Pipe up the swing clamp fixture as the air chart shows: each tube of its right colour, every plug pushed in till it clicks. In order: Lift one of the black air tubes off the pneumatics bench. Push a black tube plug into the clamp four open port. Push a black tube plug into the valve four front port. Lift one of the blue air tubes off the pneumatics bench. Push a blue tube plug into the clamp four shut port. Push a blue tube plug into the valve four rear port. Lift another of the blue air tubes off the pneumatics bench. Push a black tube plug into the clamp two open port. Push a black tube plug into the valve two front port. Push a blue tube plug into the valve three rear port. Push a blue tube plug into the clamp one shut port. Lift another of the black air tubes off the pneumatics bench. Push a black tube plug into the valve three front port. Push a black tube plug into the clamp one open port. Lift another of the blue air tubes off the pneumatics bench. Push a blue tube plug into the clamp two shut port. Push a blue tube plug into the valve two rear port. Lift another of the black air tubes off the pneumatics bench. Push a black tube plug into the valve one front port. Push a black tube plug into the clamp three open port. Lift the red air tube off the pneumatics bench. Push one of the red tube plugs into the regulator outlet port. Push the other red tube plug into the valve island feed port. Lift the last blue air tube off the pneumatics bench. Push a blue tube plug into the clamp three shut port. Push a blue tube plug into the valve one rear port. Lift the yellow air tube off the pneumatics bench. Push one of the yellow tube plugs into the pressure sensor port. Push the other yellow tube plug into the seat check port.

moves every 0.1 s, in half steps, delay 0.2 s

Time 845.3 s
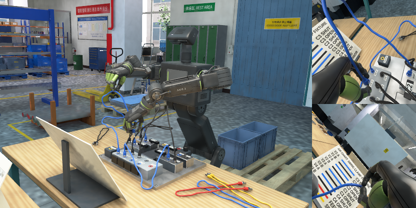C513 R450561571466585460470450419000t517534607i520549608m507545563r490543556l478542551e439552676 L477605569506596526599492508015t515469624i524440626m507438625r490460566l479461559e572541565

L497498503t500495500m500505500
Lt500499499i500503499m500501499
Lt500493497i499505498m499503498r500500499l500500499
Lt501487495i498507497m499505497r500500497l500500497
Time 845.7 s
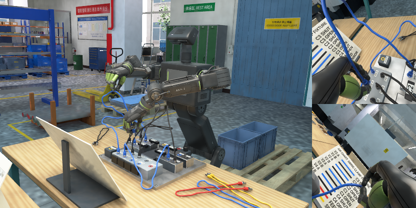C513 R450561571466585460470450419000t517534607i520549608m507545563r490543556l478542551e439552676 L476605569506596526599492508009t515467625i524444626m507441625r490460566l479461559e572542565

Lt501483494i498507497m499507497l501500497
Lt501487496i499506498m500506497r500500497
Lt501490498i499504499m500505498r500500497l501499497
hold
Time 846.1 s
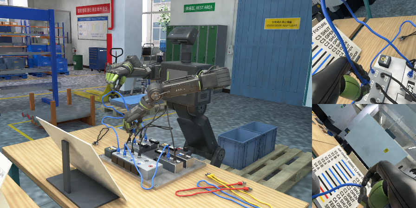C513 R450561571466585460470450419000t517534607i520549608m507545563r490543556l478542551e439552676 L476605569506596526599492508006t515464623i523446625m506442625r491460563l479461556e572542565

Lt501490497r500500497l500500498
R501498503 L502500501i499505498r500500497l500500498
R500504500 L505508491499500502500
R501512498 L510518480500502506500
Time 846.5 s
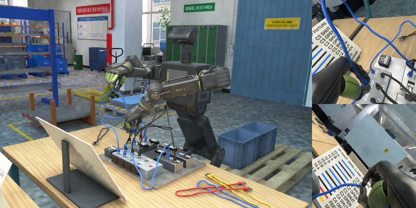C513 R450561571466585460470450419000t517534607i520549608m507545563r490543556l478542551e439552676 L476606569506596526599492508006t515464624i523445625m506441625r491460559l479461553e572542565

R500522494 L513522473500502511500r499499499l500499499
R500530489497500501500e501514496 L513526471501502515500t501489497i499506498m500506498
R501538487 L512530475501502515500
R500540489497500501500 L512534481501502515500t501488496i499507498m500507498r500499499l500499499
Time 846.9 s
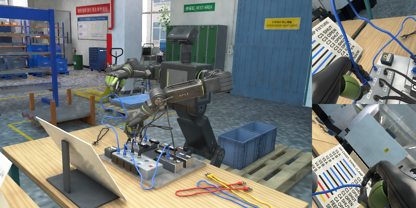C513 R450566569466585460470449419000t517534607i520549608m507545563r490543556l478542551e439555675 L478610563499596527600499506006t515464624i524445625m506441625r490460557l479460552e576548564

R500542489 L508538490501502515500t501486495i498509497m500508497
R498540489497500501500 L503540497499502513500t501484494m500509496r500499499
R499532491 L498540499500502511500r500498499e496530500
R500522494498500499500 L493536495t501486495e487530501
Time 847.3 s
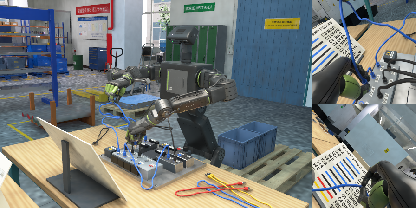C513 R450576565465584459470448420000t517534607i520549608m507545563r490543556l478542551e440561674 L479619560489596527599510504005t516464624i524446625m506442625r490459556l478459551e580556563

R499512497t501508496 L488528491500500504500m499508497e480528501
R499506502498500499500 L487520490i498508497e476524501
L492506493e487514501
L498500499m500508497
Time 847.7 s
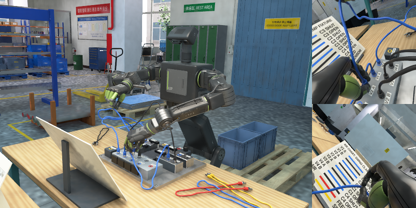C513 R450580564465584458470447420000t517534607i520549608m507545563r490543556l478542551e441563673 L477625558486595528599513504005t516464624i524447625m506442625r490457556l478459551e577561564

hold
hold
hold
R499502504
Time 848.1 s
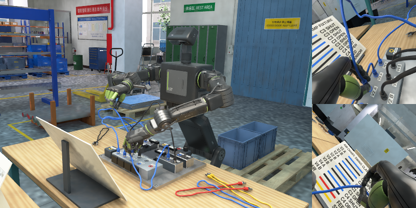C513 R451580564465584457470447421000t517534607i520549608m507545563r490543556l478542551e441564673 L476625557486595528599514504005t516464624i524447625m506442625r490457556l478459551e576561564

R501506503
R505514504
R507522503e503506499 Lt501489497i498506498m500507498
R507526503 Lt500491497i499505498m500506498
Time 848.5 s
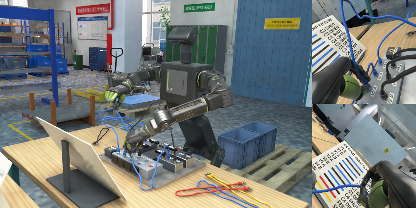C513 R451581564465583457470447421000t517534607i520549608m507545563r490543556l478542551e441565673 L476625557486595528599513504005t516464624i524447625m506442625r490457556l478459551e576562564

R507524503
R507522503 Lt500491497
R506514502 Lt500492498i499504499m500505498
hold
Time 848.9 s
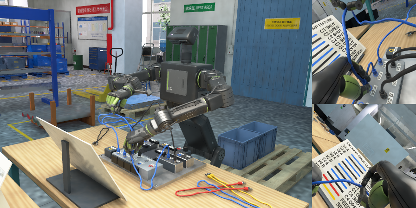C513 R452587563465584457470447421000t517534607i520549608m507545563r490543556l478542551e442567673 L476626557486595528599514504005t515465624i524447625m506442626r490457556l478459551e576561564

hold
Lr500500501
Lt500493498l500500501
Lt500494498i499501499m500504498r500501502l500501502
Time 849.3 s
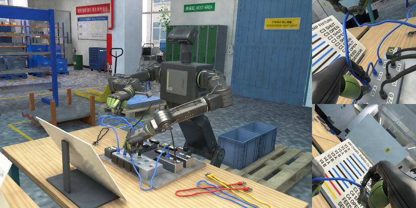C513 R452588563465584457470447421000t517534607i520549608m507545563r490543556l478542551e442568673 L476625557486595528599514504005t515465624i524449625m506442626r490457556l478459551e576561564

Lt500495499r500501502
Lr500501502l501501502
Lr500500502
Lt501493498
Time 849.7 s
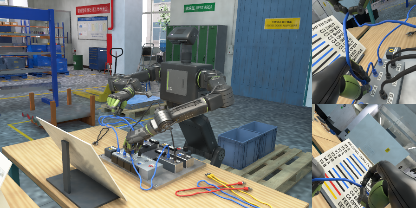C513 R452588563465584457470447421000t517534607i520549608m507545563r490543556l478542551e442568673 L476625557486595528599514504005t515466625i523449624m506442626r490458559l478460553e576561564

hold
Lt500494498i500501500
R500494504 L499500504
R498488506 L499502502
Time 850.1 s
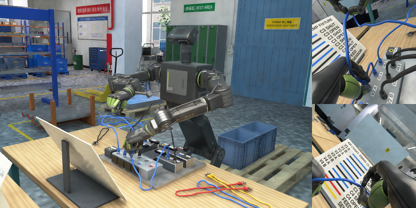C513 R452588563465584457470447421000t517534607i520549608m507545563r490543556l478542551e442568673 L476625557486595528599514504005t516465625i523448625m506442626r490458560l479460554e576561564

R496480505 L499504502
R495476507 L499504502
R497478507 L499504502t500493498i500502500
R498482506 L499504502r499500499
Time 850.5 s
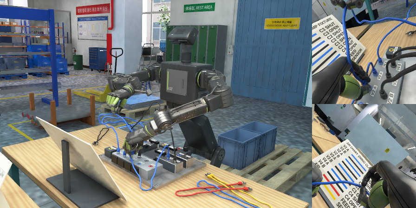C513 R452585564465584457470447421000t517534607i520549608m507545563r490543556l478542551e441566673 L476627557486595528599514504005t516466625i523449625m506442625r490458560l479460554e576562564

R499488504
hold
hold
R496496505 L499502504
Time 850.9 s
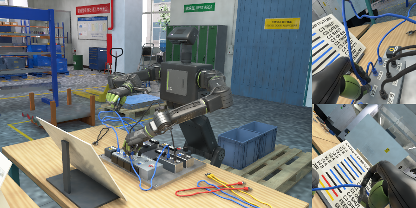C513 R452583564465584457470447421000t517534607i520549608m507545563r490543556l478542551e441565673 L476627557486595528599514504005t516465624i524449625m506442625r490458559l479460554e575563564

R493498506 L496504505
R493500506 L496506505
R497500503 L499506504
R500504504 L501506503
R500506504 L503506503i499501499
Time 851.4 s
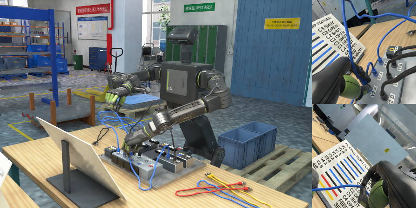C513 R451583564465584457470447421000t517534607i520549608m507545563r490543556l478542551e441566674 L475628557486595528599514504005t516465624i524449625m506442625r490458559l479460554e574563564

R500510504 L503506503
R501510503 L501506503
R501508503 L501506503t500492498i499503499m500505498
Lt500490497m500506498r500499499l500499499
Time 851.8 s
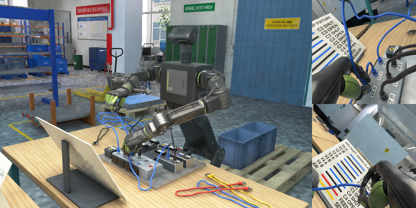C513 R451586564465583457470447421000t517534607i520549608m507545563r490543556l478542551e441567674 L474629557485595528599514504005t516465624i523449625m506442625r490458559l479460554e574564564

Lt500489497i499504499m500507498r500499498l500499498
Lr500499497
Lt500490497m500506498l500499498
Lt500492498i500503499
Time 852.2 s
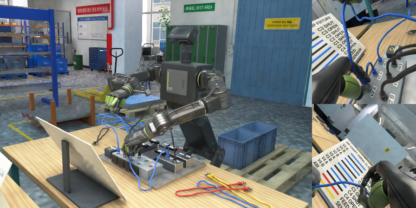C513 R451586564465584457470447421000t517534607i520549608m507545563r490543556l478542551e441567674 L474629557485595528599514504004t516464624i523449625m506442625r490457557l478459552e574564564

L502502505t499494498i500501499m500504498r500500501l501500500
L502498505t499495499m500504499r500501502l501501502
L503496503t499496499r500501503l501501503
R504496501 L504496501t499494499
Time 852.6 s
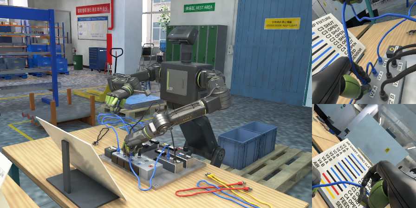C513 R451586564465584457470447421000t517534607i520549608m507545563r490543556l478542551e441567674 L475629557485595528599514504004t516465625i524449625m506442625r490457557l478458551e574564564

R506498502
L503500503t499495498r500500501
R500502504 L501502503i500501500r500501501l500501501
R499504504 L500504504t499496499m500504499r500501502l500501502
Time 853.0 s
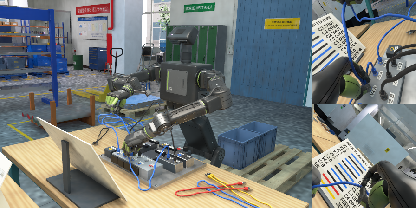C513 R451586564465584457470447421000t517534607i520549608m507545563r490543556l478542551e441568674 L475628557486595528599514504005t516465625i524449625m506441626r490458560l479459554e575564564

R499504504 L500506504
R499502502 L500508504t499494499
R499502502
R501500503 L501504503t499495498
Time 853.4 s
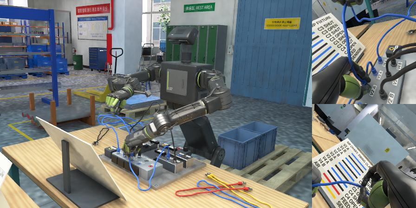C513 R451587564465584457470447421000t517534607i520549608m507545563r490543556l478542551e441568674 L475629557485595528599514504005t516466625i524450625m506441626r490459562l478460556e575565564

hold
Lt499496499r500500501
Ll501500501
Lt499496499r500500501
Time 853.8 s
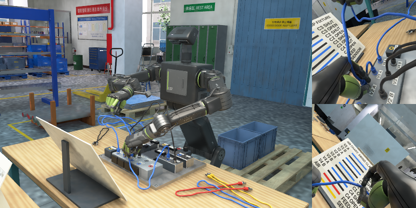C513 R451588564465584457470447421000t517534607i520549608m507545563r490543556l478542551e441568674 L475630557485595528599514504005t516465625i524450625m506441626r490459562l478460556e575565564

Lr500500501
Lt499497499l500500501
R500496500 L501500503i500499500r500500501
R500492496 L501496503
R500486489503500499500 L501494503m500503499
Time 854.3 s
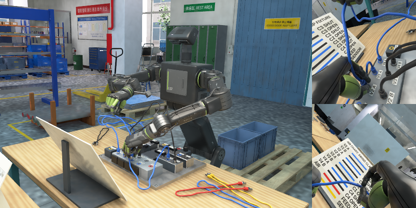C513 R451588564465584457470447421000t517534607i520549608m507545563r490543556l478542551e441568674 L475630557485595528599514504005t516466625i524450625m506442626r490459563l479460557e575565564

R501484486 L499492504
R502482484503500499500
R501482486e511480483 L500496504t499496499i500501500
R500484489502500501500
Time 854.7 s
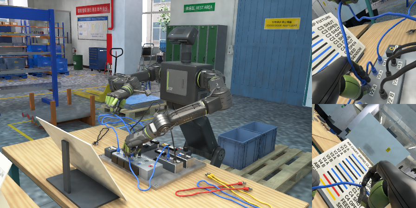C513 R451585560466585459470449420000t517534607i520549608m507545563r490543556l478542551e444566671 L475629557486595528599514504006t516466625i524449625m506442626r490459564l479460558e575564564

R498488493
R501494498
R499496502
hold
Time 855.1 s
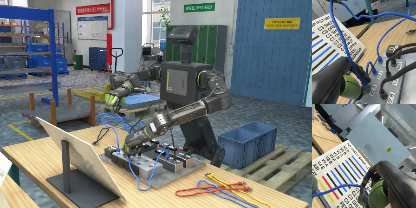C513 R451583558466585460470450419000t517534607i520549608m507545563r490543556l478542551e445563669 L475629557486595528599514504006t516466625i524449625m506441626r490459564l479460558e575564564

hold
hold
R502498507 L502498507r500501501
R503498510501500498500 L503498510l500500501
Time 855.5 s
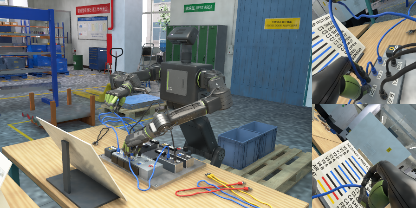C513 R451583558466585460470450419000t517534607i520549608m507545563r490543556l478542551e445563668 L475629557486595528599514504006t515466625i524449625m506441626r490459564l479460558e575564564

L503500508
R500500504500500500500
R501502503 L500504504
R501504503 L501504503
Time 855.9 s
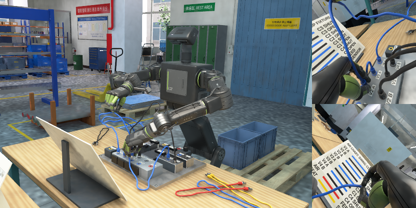C513 R452583559466585460470450419000t517534607i520549608m507545563r490543556l478542551e445563669 L476629558486595528599514504006t515466625i524449625m506441626r490460565l478460558e575564564

R500504504 L501504503
R500504504 L501504503
L500504504
hold
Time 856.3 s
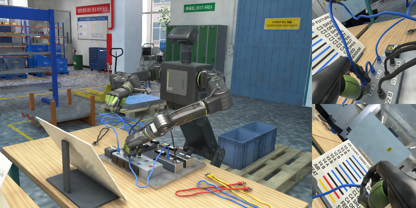C513 R452584559466585460470450419000t517534607i520549608m507545563r490543556l478542551e445564669 L476630558485595528599514504006t515466625i524449625m507441626r490460565l478460558e575565564

hold
hold
L504500501
L502498501i500499500
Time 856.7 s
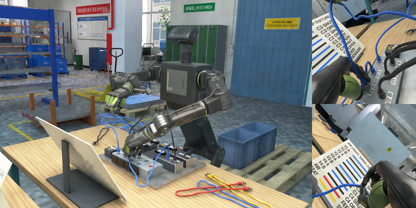C513 R452585559466585460470450419000t517534607i520549608m507545563r490543556l478542551e445564669 L475630558485595528599514504006t515466625i524449625m507441626r490460565l478460558e575565564

L502498501t500498500i500497501m500502499
L502498501t500502500i500492501m500499499r500500501l501500501
Lt500504500i500489501m500497499
Li500491500m499497499r500500501
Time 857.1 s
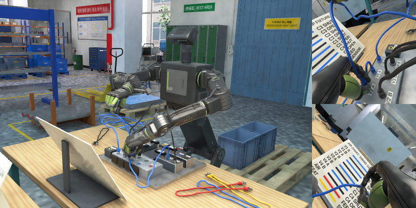C513 R452585559466585460470450419000t517534607i520549608m507545563r490543556l478542551e445564669 L476630557486595528599514504008t516466625i524446626m507440626r490460565l479460559e575565564

Lm499497499
Li500495499
Li500496500
hold
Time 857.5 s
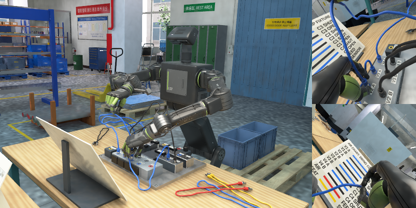C513 R452585559466585460470450419000t517534607i520549608m507545563r490543556l478542551e445564669 L476630557486595528599514504017t515469625i524438625m506436625r490460566l479460559e575565564

L499492502m500501500
L500488500
L501488498
L500488500
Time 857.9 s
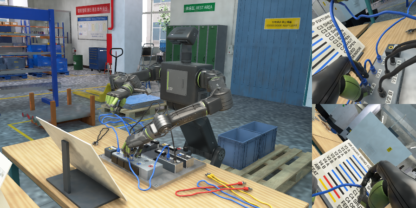C513 R452585559466585460470450419000t517534607i520549608m507545563r490543556l478542551e445564669 L476629557486595528599514504019t515470625i523436625m506436625r490460566l479460559e576564564

hold
Li501500500
hold
hold
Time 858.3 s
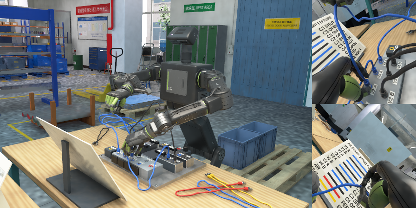C513 R452585559466585460470450419000t517534607i520549608m507545563r490543556l478542551e445564669 L476628556486595528599514504018t515470625i524436625m506436625r490460566l479460559e576564564

hold
Rt501511495i502490493 Lt500493499i500504500m500504500
Rt501511494
Ri502490492 Li499504500m500504500
Lt500501500i499499500m500504500
Lt500497499i499502500m500501500
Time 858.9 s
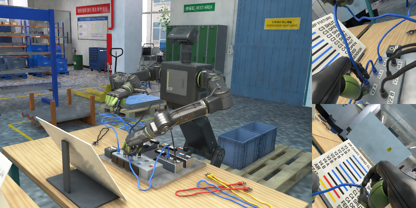C513 R452585559466585460470450419000t517534607i519549608m507545563r490543556l478542551e445564669 L476628556486595528599514504010t515465624i524440625m506440625r490460566l479460559e576564564

Lt501489497i499505499m500504498r500499498l500500498
Lt501487496i499506498r500500497
Lm500504498r500500497l500500497
Li499506498r500500497
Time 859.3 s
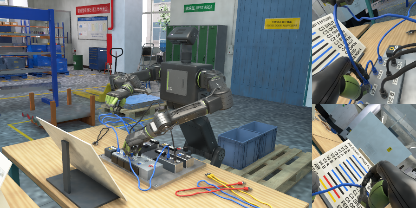C513 R452585559466585460470450419000t517534607i520549608m507545563r490543556l478542551e445564669 L476628556486595528599514504008t515464624i523441625m506442625r490460564l479460558e576564564

Lr500500497l501499498
R499500502 L501498503r500500497l501499498
R499502502 L501500503
R500504504 L501504503r500499497l500500498
R500504504 L501506503
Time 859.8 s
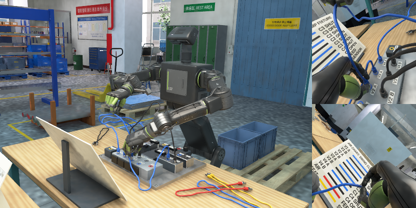C513 R452585559466585460470450419000t517534607i520549608m507545563r490543556l478542551e445565669 L476628556486595528599514504007t515463624i523441625m506442625r490460560l479459554e576564564

R499504504 L501506503t501488496m500505498r500499497l500500498
R499504502 L501508503t501487496i499507498m500506498l500499498
L500510504t502485495i499508497m500507497r499499499
Lt502484494r499499499l500499499
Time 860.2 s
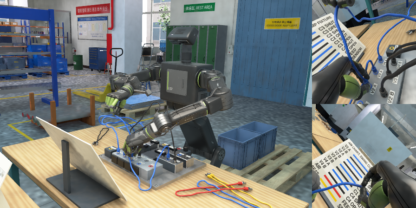C513 R452586559466585460470450419000t517534607i520549608m507545563r490543556l478542551e445565669 L476629556485595528599514504007t515463624i524441625m506441625r490459557l479459552e576565564

Lr500498499
hold
L502504505
R499500504t502516491i503486489 L502506505t502478491i497512496m499511495
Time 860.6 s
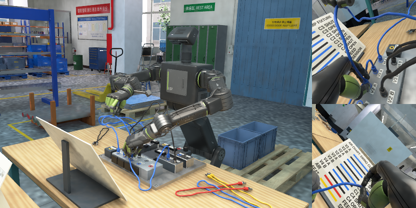C513 R452587559466585460470450419000t517534607i520549608m507545563r490543556l478542551e445566669 L476629556485595528599514504006t515462624i524441625m506441625r490457556l478458551e576565564

Rt502517490i503485488 L503508503t503475489i497513495m499512494
R501502503 L503512503m499513494
R501504503 L502514505t503475489
L504516506
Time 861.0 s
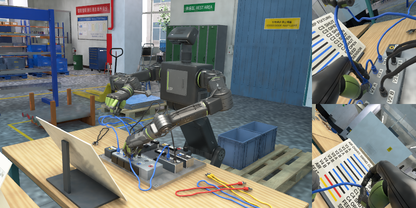C513 R452587559466585460470450419000t517534607i520549608m507545563r490543556l478542551e445566669 L476630556485595528599515504005t515461623i524441625m505441625r490457556l478458551e576566564

R499504502 L505518504
L505520504
R499502502 L504522506
L504522506500502496500
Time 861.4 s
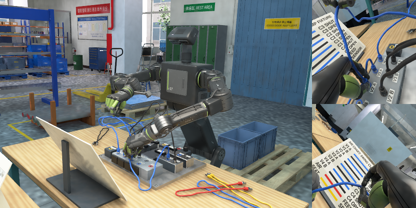C513 R452588559466585460470450419000t517534607i520549608m507545563r490543556l478542551e445567669 L476630556484595528599515505005t515460623i524441625m505441625r490457556l478458551e576566564

L504522506
R499500502
hold
hold
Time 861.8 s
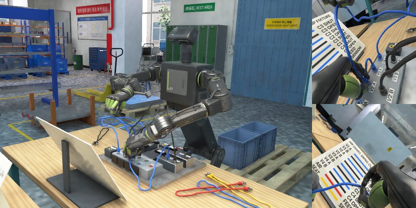C513 R452588559466585460470450419000t517534607i520549608m507545563r490543556l478542551e445567669 L476631556485595528599514504005t515460623i524441625m505441625r490457556l478458551e575567564

hold
Rt502514493i503488491l500500501 L504510506e496496500
R499496502t501510495i501495495m500499505r500499502l501499503 L504504506
R499476502t500494499i498515499m500498507r500499505l501498507 L502500505
R500454506t498479504i496528504m500499509r500498506l500498504 L502496505i497514495
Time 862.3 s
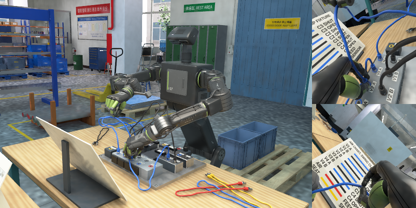C513 R452588559466585460470450419000t517535607i519549608m507544564r490543557l478541552e445567669 L476631556486595528599514504005t515460623i524441625m505441625r490457556l478458551e575565564

R495432518500498500500t497470514i495543517 Lt502484493i498509496m500509495r499501502l500501501
R488422532501494498500t496465515i497529516m500501504r500500502l500500502e476454523 L502492505t501499499i499502499m501501498r500501503l501502505
R482426551504486495500t500484511i500513508r500500502 L501474503t500516501i500489500m501489500r500502508
R476434568507478494500t501498504i501499502r500500502 L501452496t500519501i500488500m501488500r500501505l501502506
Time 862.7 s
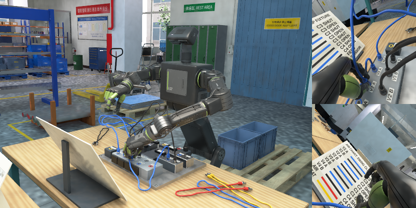C513 R451576561468586460471451418047t515505620i514591623m507543573r490541562l478539556e442560671 L477631556486595528599513504006t515461623i524440625m505440625r490458558l478459553e575565564

R472440577509474493500t501506501r500500502l501500502 L500434483t499518501i500488500m501488500l500501504
R470446578509474493500r500500502 L501424470499500497500t500507501i499492500m501496500r500500502e490464498
R470450578509474493500 L503420458498500495500t500501500i499497500r500500502
R470458583509476493500r500499501 L506420451498502495500i500501500r500500502l500500501
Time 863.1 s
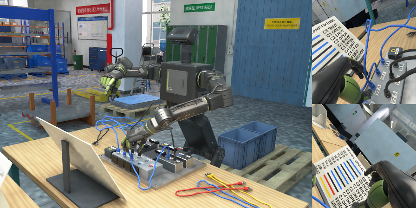C513 R445563577479589460484457411049t515504624i515590625m507544574r490541565l479539559e432552687 L477618552487595528599512504038t515480624i524426625m506427625r490459563l479461559e576559564

R472472588511476494500 L512422451498502493500i500503500
R473484592510474495500 L519418452498502493500r500501501
R475500593510474495500 L526418456498502495500i500501500r500501501
R476514594510474495500 L530418460498502495500
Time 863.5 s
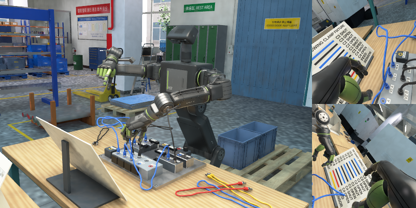C513 R440557595489593464499463407048t515504624i515590625m507544574r490540566l479539559e426550704 L480602541492596526600508502036t515478624i523428625m507428625r490459565l478461560e573552564

R478520595510474495500 L533416465498502493500e481462505
R479522593510474495500 L534416474498504493500e484460509
R479522593512472496500 L535422488498502495500e494464504
R479522593512472496500 L534430496498502495500e502464507
